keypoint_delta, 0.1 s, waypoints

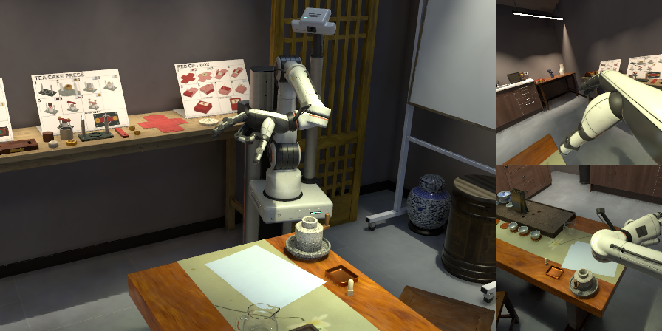R -23 590 1723, -60 56 -57, -80 -37 48, 136, tips 21 -16 175, 34 149 177, 9 149 178, -14 57 94, -30 55 86. Camera 926, 1 36 93, 100 -2 0

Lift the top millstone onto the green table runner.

R500511488540559577516547508t500500500i500500500m500500500r500500500l500500499
